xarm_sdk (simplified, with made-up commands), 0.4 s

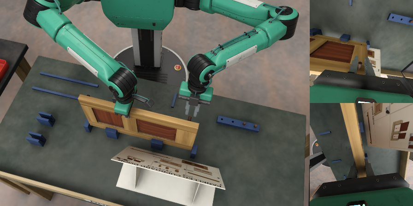R 635 32 253, 0 0 -100, 99 -16 0, 21. L 613 264 257, 28 -4 -96, 15 99 0, 20. Base. Camera 1111 188 1244, -47 -6 -88, -11 99 -1
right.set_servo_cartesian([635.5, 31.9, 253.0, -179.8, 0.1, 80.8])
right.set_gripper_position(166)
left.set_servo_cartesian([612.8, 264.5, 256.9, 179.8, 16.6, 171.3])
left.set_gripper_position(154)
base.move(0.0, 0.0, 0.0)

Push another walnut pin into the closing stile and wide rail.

right.set_servo_cartesian([635.3, 32.2, 248.2, -179.5, 0.1, 81.1])
right.set_gripper_position(2)
left.set_servo_cartesian([612.8, 264.8, 256.7, 179.9, 16.5, 171.3])
left.set_gripper_position(0)
base.move(0.1, 0.0, 0.0)
